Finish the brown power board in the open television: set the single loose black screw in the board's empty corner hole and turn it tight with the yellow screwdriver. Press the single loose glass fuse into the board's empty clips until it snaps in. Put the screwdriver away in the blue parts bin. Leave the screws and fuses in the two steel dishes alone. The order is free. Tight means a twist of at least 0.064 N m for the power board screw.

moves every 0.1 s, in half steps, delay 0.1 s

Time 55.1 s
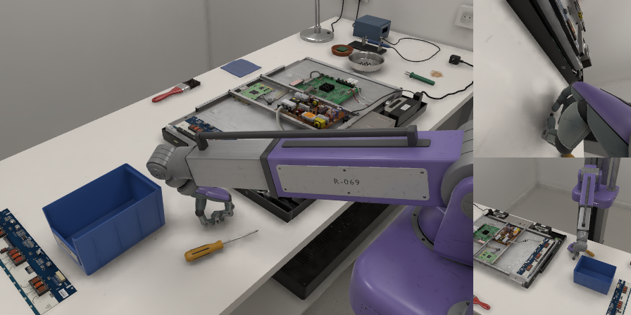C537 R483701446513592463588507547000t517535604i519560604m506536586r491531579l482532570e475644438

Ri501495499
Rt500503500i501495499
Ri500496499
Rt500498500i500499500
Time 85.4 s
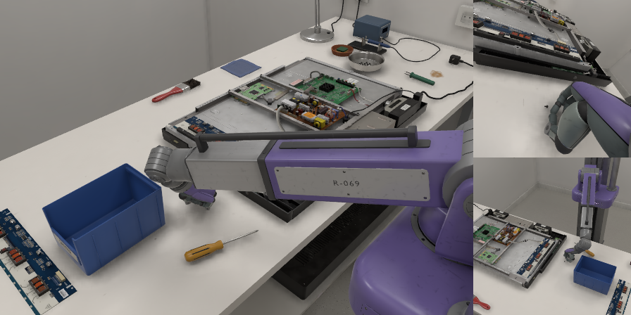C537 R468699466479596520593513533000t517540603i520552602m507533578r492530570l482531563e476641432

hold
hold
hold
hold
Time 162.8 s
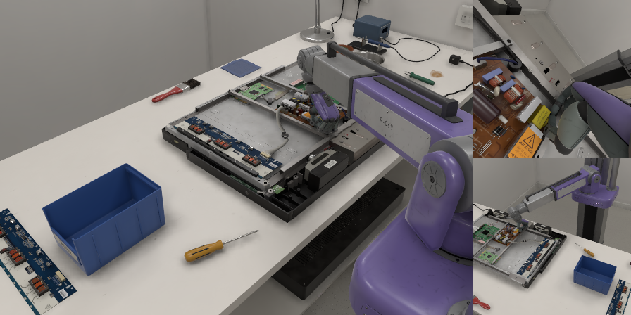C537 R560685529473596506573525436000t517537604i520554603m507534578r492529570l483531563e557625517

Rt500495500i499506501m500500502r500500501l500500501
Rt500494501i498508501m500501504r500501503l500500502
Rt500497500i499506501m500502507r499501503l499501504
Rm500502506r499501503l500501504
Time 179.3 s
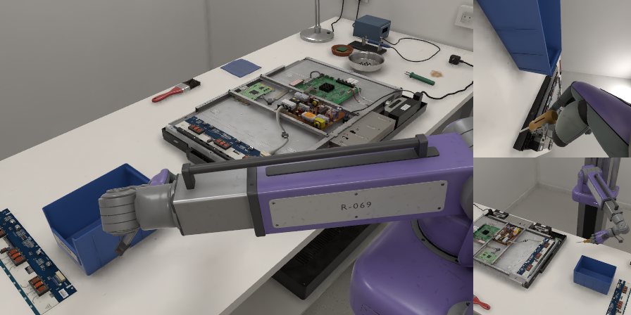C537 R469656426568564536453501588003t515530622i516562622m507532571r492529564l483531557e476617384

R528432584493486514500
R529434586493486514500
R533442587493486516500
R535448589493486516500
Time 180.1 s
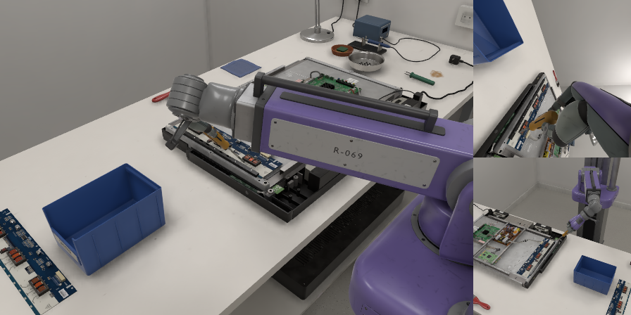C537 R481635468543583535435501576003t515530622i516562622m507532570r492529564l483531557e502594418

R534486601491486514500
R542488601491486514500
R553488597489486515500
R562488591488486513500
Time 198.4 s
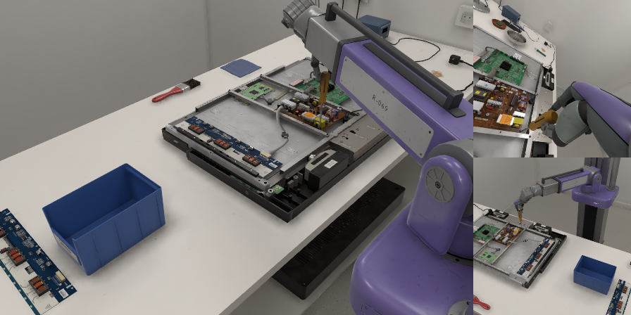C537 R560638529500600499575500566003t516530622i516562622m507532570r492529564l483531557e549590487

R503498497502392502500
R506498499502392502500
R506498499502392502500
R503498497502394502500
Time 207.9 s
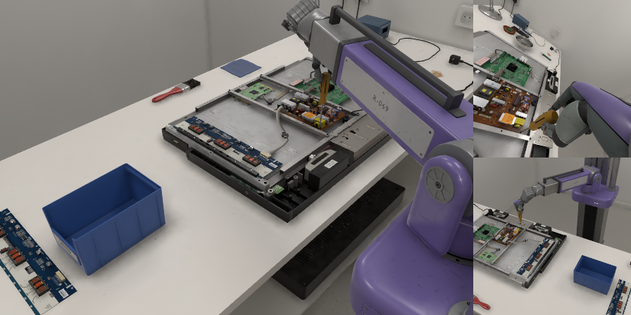C537 R560638529499600501594501534002t515530621i516562622m507532570r492529564l483531557e544591495

R498504502498568498500
R502502500498542500500
R502502500498520500500
hold
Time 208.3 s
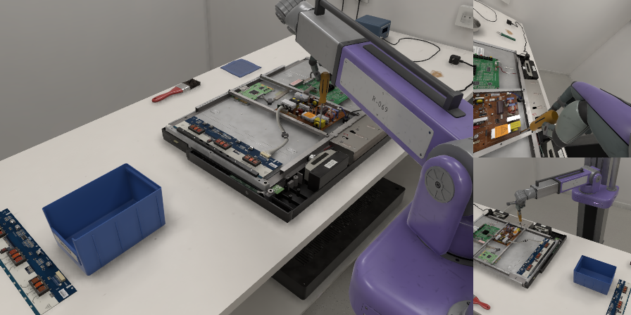C537 R560638530499600501600501494002t515530621i516562622m507532570r492529564l483531557e542590504

hold
hold
R502498498
R502494498500496500500
R500494500500478500500
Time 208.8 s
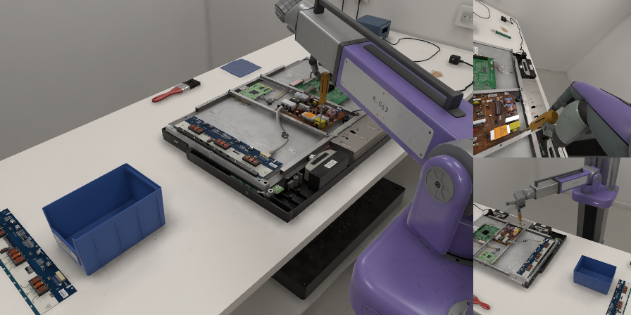C537 R560638530500600501600500493002t515530621i516562622m507532570r492529564l483531557e541590504

R500496500500454500500
R500498498500426500500
R501498494502406500500
R501496496502396500500
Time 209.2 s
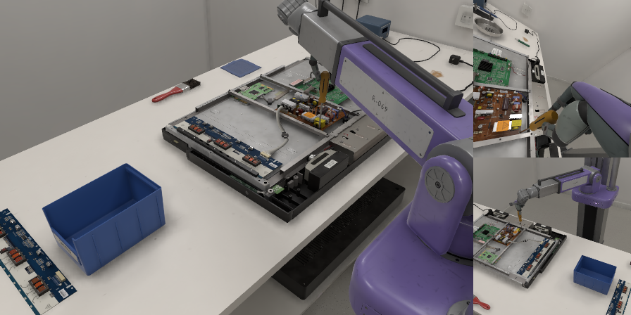C537 R560638530500600500594501533002t515530621i516562622m507532570r492529564l483531557e546590491

R501496496502392500500
R503498497502392502500
R505498497502392502500
R503498497502392502500
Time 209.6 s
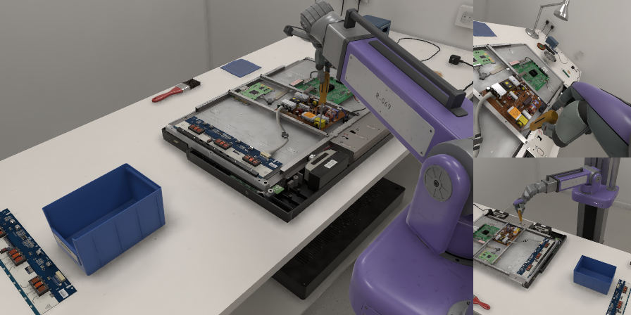C537 R560638529500600499544501590002t515530621i516562622m507532570r492529564l483531557e561591478

R503498497502392502500
R504496499502392502500
R502496500502392502500
R502498502500392502500
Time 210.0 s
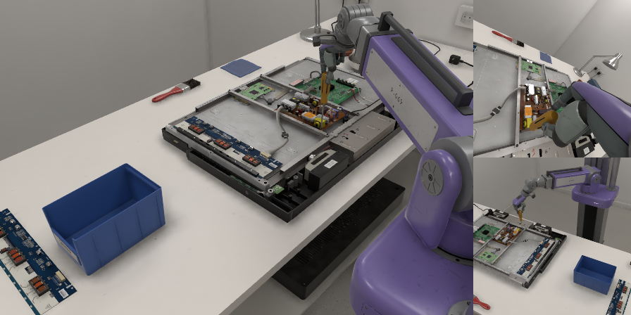C537 R560638529501600500457500590002t515530621i516562622m507532570r492529564l483531557e578591480

R502498502500398502500
R502496502500416502500
R502496500500438502500
R500498502498464502500
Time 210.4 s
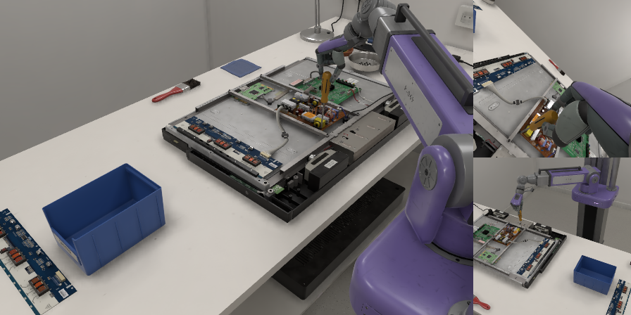C537 R560638529500600501413500549002t515530621i516562622m507532570r492529564l483531557e587590493

hold
R500498500
hold
hold
hold
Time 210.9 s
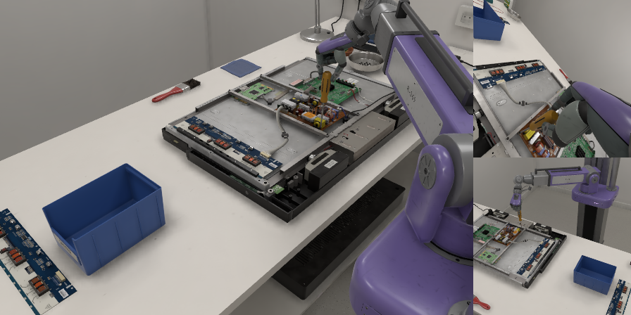C537 R560638529500600500410499544002t515530621i516562622m507532570r492529564l483531557e588590495

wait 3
R500500498
hold
R500502498
R502502498
R502502498
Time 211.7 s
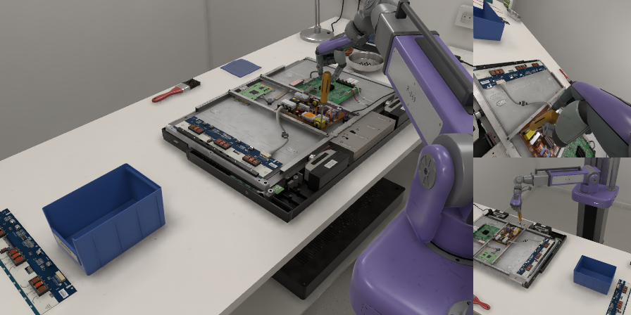C537 R560638529500600500410499544002t515530621i516562622m507532570r492529564l483531557e588591495

R500502498500510500500
R500504498500528500500
R500504498500552500500
R500504500500576500500
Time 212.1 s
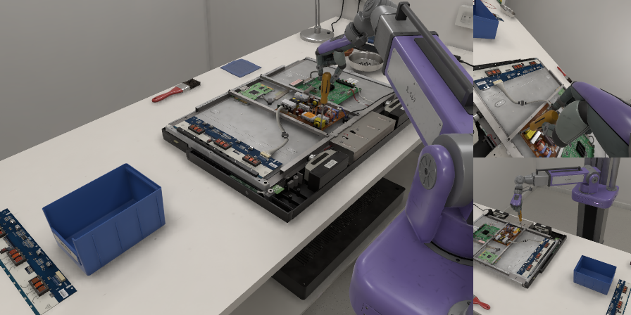C537 R560638529500600500417500556002t515530621i516562622m507532570r492529564l483531557e586591490

R500502500500590500500
R498502500500594500500
R498504498502594500500
R496504499502594498500
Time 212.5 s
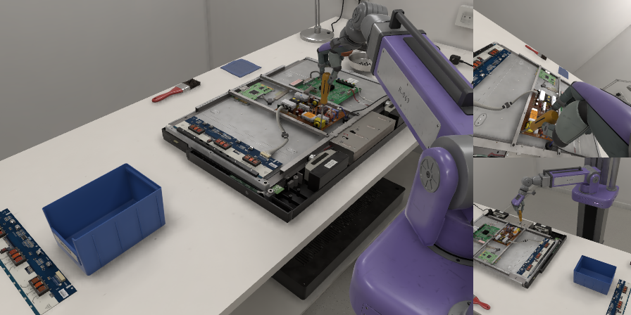C537 R560638529499600500467500594002t515530621i516562622m507532570r492529564l483531557e575591478

R497502503500596498500
R500502502500594500500
R502504502500594500500
R500504502500594498500
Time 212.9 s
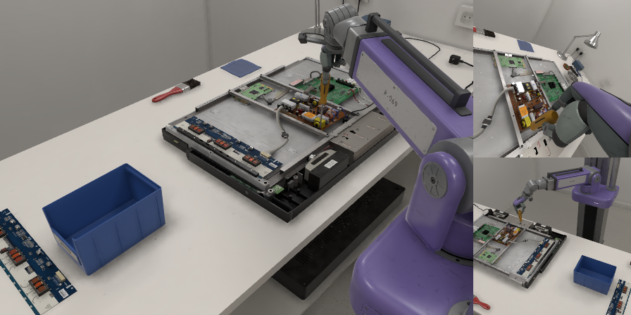C537 R560639529499600500535500594002t515530621i516562622m507532570r492529564l483531557e560591478

R498502502500596498500
R498502502500594498500
R502504502498596500500
R502504502498596500500
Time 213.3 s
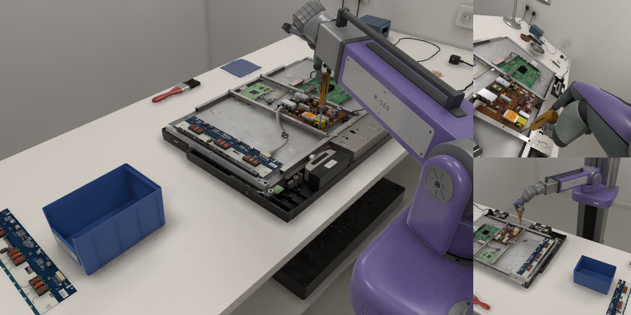C537 R560639529499600501587500550002t515530621i516562622m507532570r492529564l483531557e546591491

R500502502498584498500
R500502502498564498500
R502504500498542500500
R502504500498520500500
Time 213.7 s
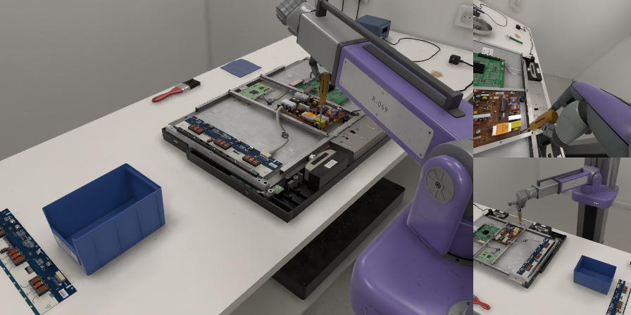C537 R560639530500600501600500498002t515530621i516562622m507532570r492529564l483531557e542591503

hold
hold
hold
R502498498t506532485
R500494498500496500500
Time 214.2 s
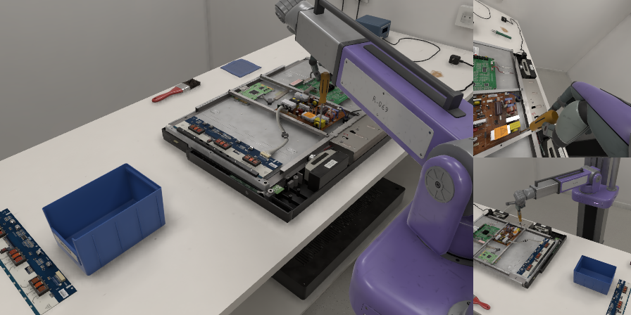C537 R560638530500600501600500493002t515530621i516562622m507532570r492529564l483531557e541590504

R500494498500478500500
R502494498500456500500
R502496498500426500500
R500498500500404500500
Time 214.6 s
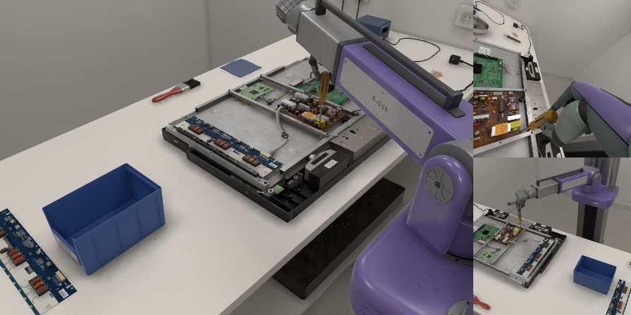C537 R560638530499600500599501516002t517530622i516562622m507532570r492529564l483531557e544590496

R501498496502396500500
R501498496502394500500
R503498495502392502500
R503498497502392502500
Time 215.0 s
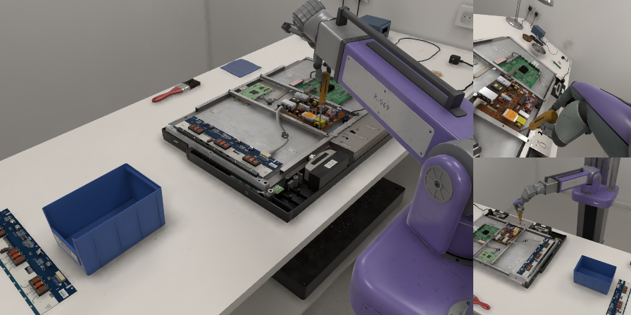C537 R560638529500600499560501580002t517530622i516562622m507532570r492529564l483531557e557591480

R502498498502392502500
R502498498502392502500t503532484
R504496499502394502500
R504496499502394502500
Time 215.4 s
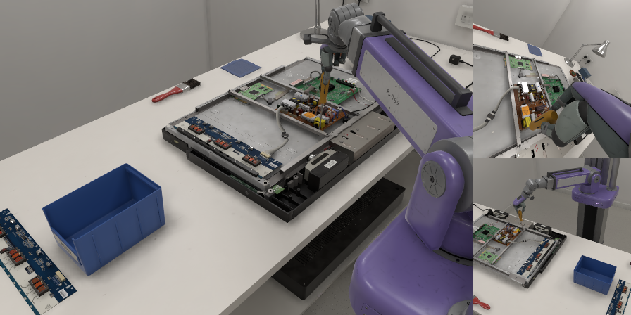C537 R560638529501600500486500599002t517530622i516562622m507532570r492529564l483531557e574591478

R502498500500392502500
R502498500500396502500
R504498501501416504500
R500496500500438502500
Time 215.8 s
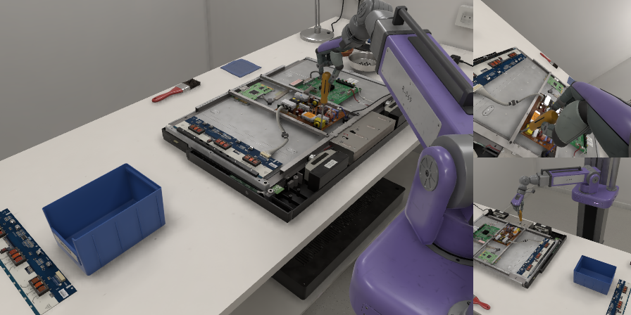C537 R560638529500600501418500558002t516530622i516562622m507532570r492529564l483531557e586591490

R502496500498464502500
R502498502
hold
R500498498
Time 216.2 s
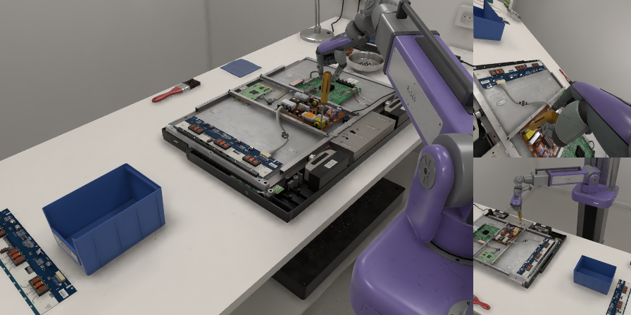C537 R561638529499600501410499544002t516530622i516562622m507532570r492529564l483531557e588591495

hold
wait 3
R502498500
R502500502
hold
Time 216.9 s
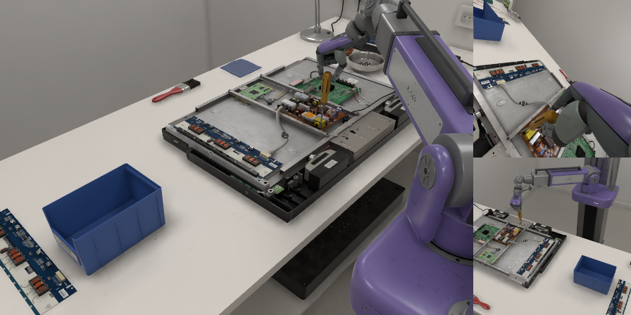C537 R561638529499600500410499544002t516530622i516562622m507532570r492529564l483531557e588591495

R500502502
R500502500
R500502500
R502504498500510500500
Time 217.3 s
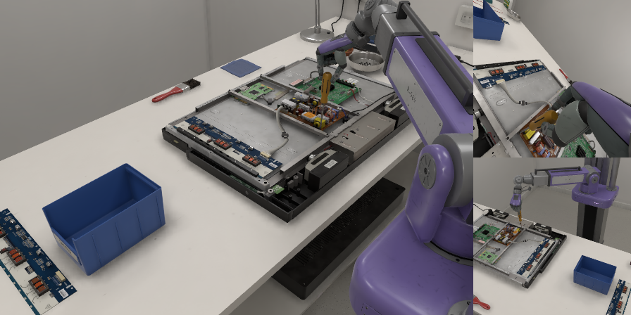C537 R561639530499600500410499544002t516530622i516562622m507532570r492529564l483531557e588591495

R502504498500528500500
R500504498500552500500t503532484
R496504499500576498500
R498502498500590498500
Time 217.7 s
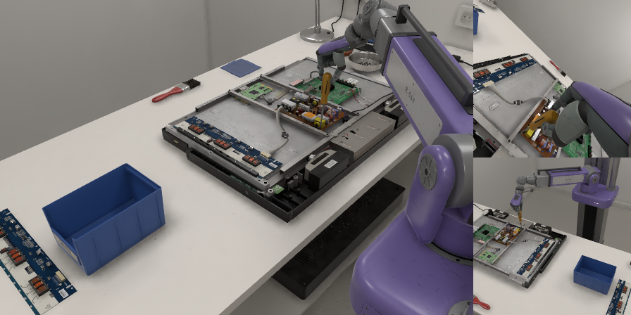C537 R560639529500600500438500578002t515530621i516562622m507532570r492529564l483531557e584592487

R500502498500594500500
R499504496502594500500
R499502496502594500500
R500502500500594500500
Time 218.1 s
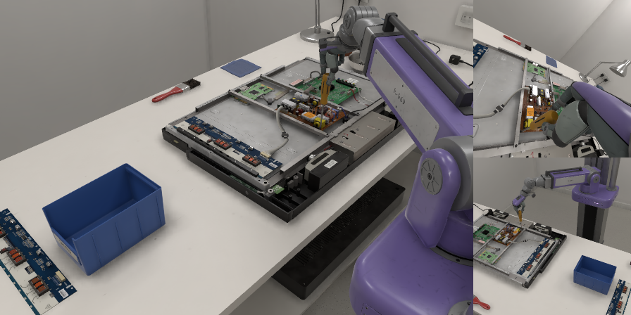C537 R560639529499600500502500600002t515530621i516562622m507532570r492529564l483531557e572592477

R500502502500594500500
R498502500500594498500
R498504500500594498500
R496504501500596498500
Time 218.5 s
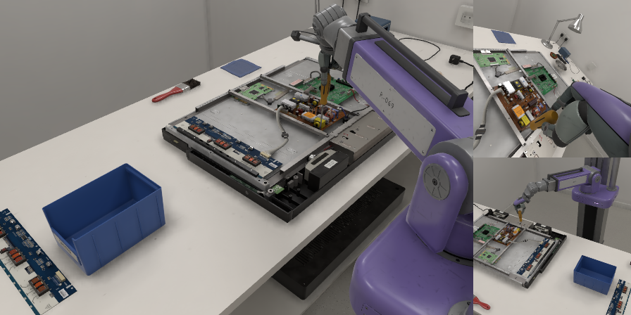C537 R560639529499600501557500582002t515530621i516562622m507532570r492529564l483531557e556592480

R498502502498596498500
R500502502498596500500
R500504502498596500500
R498504500498584498500
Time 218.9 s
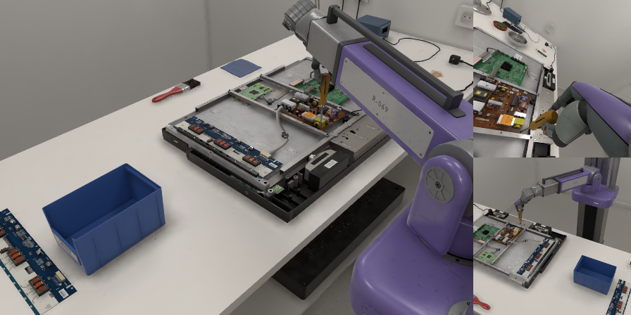C537 R560639529499600502597501526002t515530621i516562622m507532570r492529564l483531557e544591494

R498504500498566498500
R502502500498542500500
R502502500498520500500
hold
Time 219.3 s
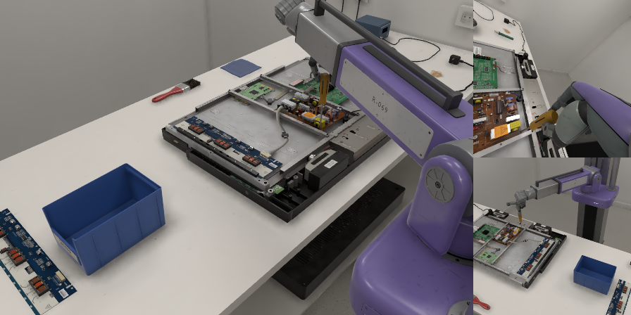C537 R560639529500600501600500493002t515530621i516562622m507532570r492529564l483531557e541591504

R500504500498500500500
hold
R502500500
R502494500
R500492498500488500500
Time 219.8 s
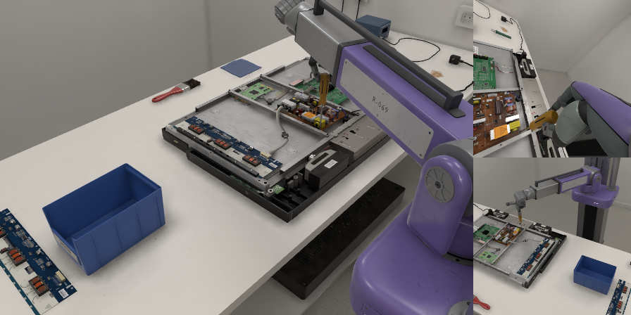C537 R560639529500600501600500493002t515530621i516562622m507532570r492529564l483531557e541591504

R500492498500468500500
R502496498500440500500
R502498500500414500500
R503498495502400500500
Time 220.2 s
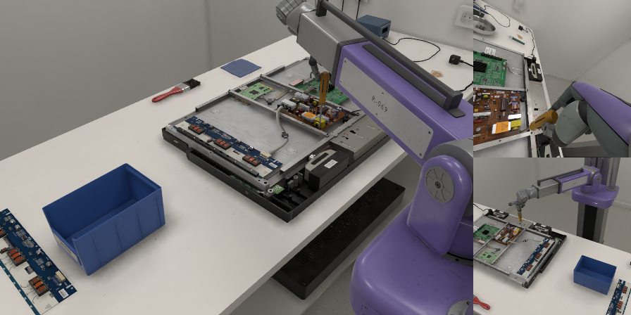C537 R560638530500600500594500533002t515530621i516562622m507532570r492529564l483531557e544590494

R505498497502394502500
R505498497502392502500
R502496498502392500500
R500496498502392500500
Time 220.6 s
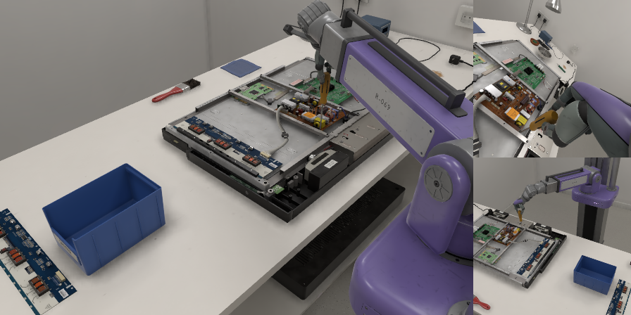C537 R560638529500600499552501585002t515530621i516562622m507532570r492529564l483531557e559591479

R504498499502392502500
R504498499502394502500
R504498499502394502500
R503498503500392502500
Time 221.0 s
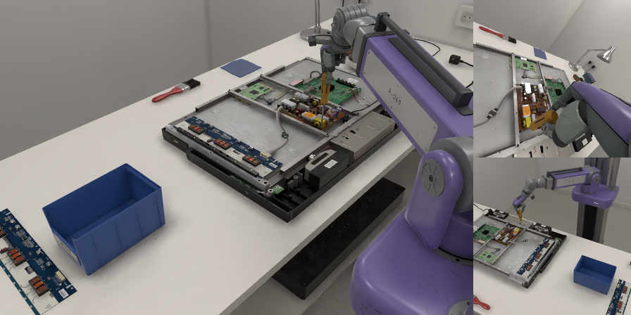C537 R560638529501600500467500594002t515530621i516562622m507532570r492529564l483531557e576591479

R503498503500392502500
R502496502501404504500
R502496500501426504500
R500496502498452502500
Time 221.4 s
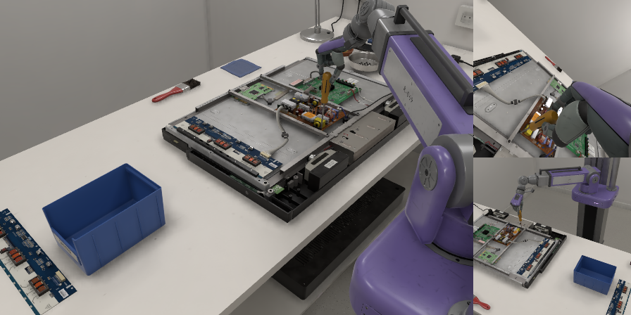C537 R561638529500600501418499557002t515530621i516562622m507532570r492529564l483531557e587591492

R498498502498478500500
hold
R500498498
hold
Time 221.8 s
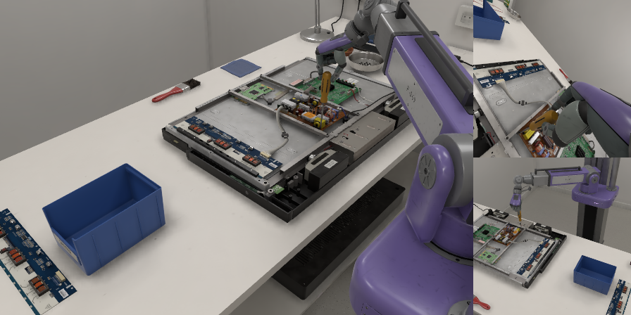C537 R560638530500600500410500544002t515530621i516562622m507532570r492529564l483531557e588591495

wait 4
R501498496
hold
R499498496
R499500496
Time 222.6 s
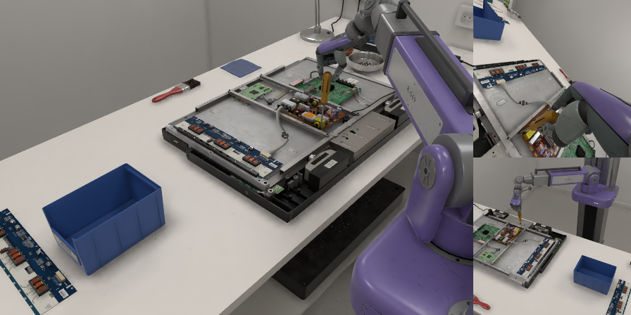C537 R560638529500600500410500544002t515530621i516562622m507532570r492529564l483531557e588591495

R500502498
R500504500
R500504500500510500500
R500504498500528500500
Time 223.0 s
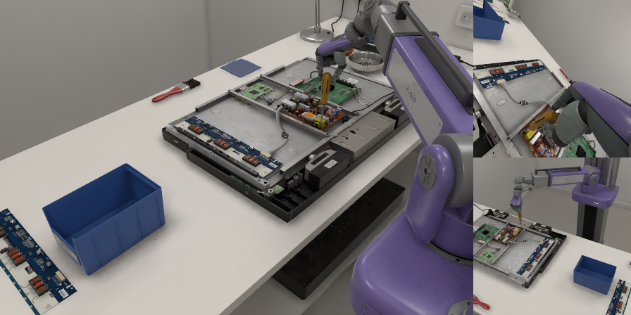C537 R560639529500600500412500547002t515530621i516562622m507532570r492529564l483531557e588591494

R500504498500552500500
R500502498500576500500
R500502498500590500500
R498504500500594500500
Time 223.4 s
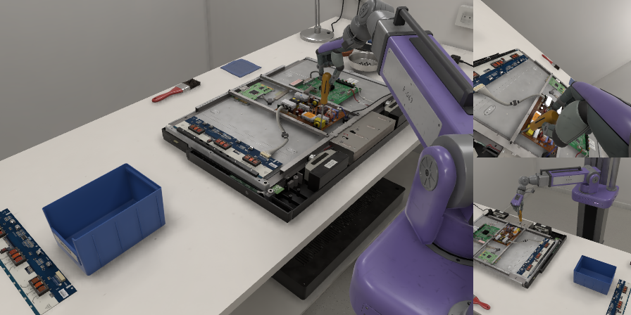C537 R560639529499600500445500583002t515530621i516562622m507532570r492529564l483531557e581591483

R498502498502594500500
R500502498502594500500
R500502502500594500500
R497504503500596498500
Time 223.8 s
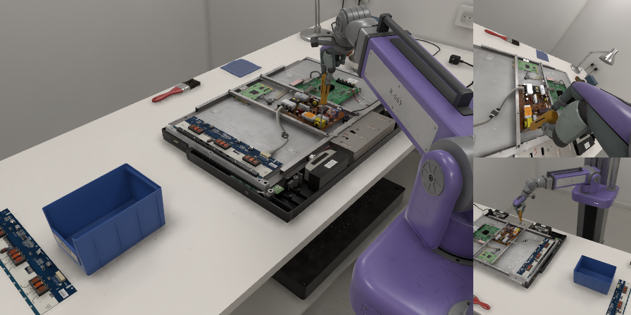C537 R560639529499600500510500600002t515530621i516562622m507532570r492529564l483530557e568591477

R498502502500594498500
R498502502500594498500
R500504502500594498500
R500504502500596498500
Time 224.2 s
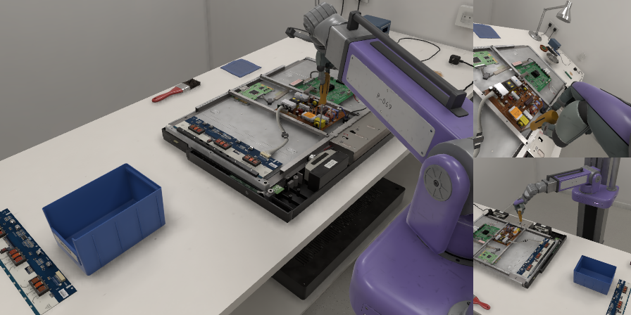C537 R560639529499600501571500570002t515530621i516562622m507532570r492529564l483530557e552591483

R503502503498594500500
R502502502498596500500
R500504502498584498500
R500504502498566498500
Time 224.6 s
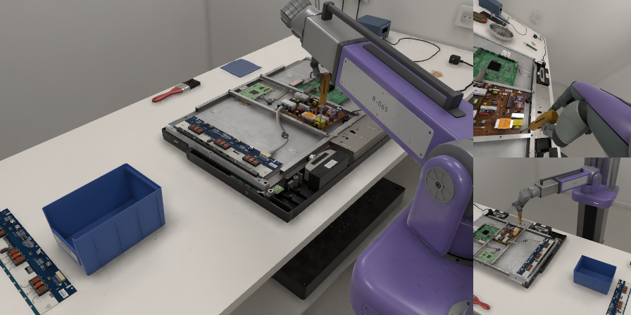C537 R560639530499600501599501512002t515530621i516562622m507532570r492529564l483531557e543591499

R502502500498542500500
R502502500498520500500
hold
hold
